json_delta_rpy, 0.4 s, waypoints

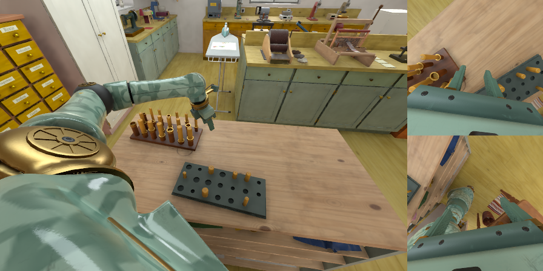R 329 -336 368, 0 1 -100, 0 -100 -1, 110. L 485 425 161, 30 -7 -95, -24 -97 -1, 42. Base. Camera 95 58 613, 50 51 -70, 71 -70 0

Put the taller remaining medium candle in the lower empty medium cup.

{"right": {"position": {"x": 0.1, "y": -0.1, "z": 0.0}}, "left": {"position": {"x": -10.7, "y": -141.9, "z": -26.0}, "rotation": {"roll": -0.3, "pitch": -0.4, "yaw": -0.5}}, "base": {"forward": 0.0, "left": 0.1, "turn_left": 0.0}}
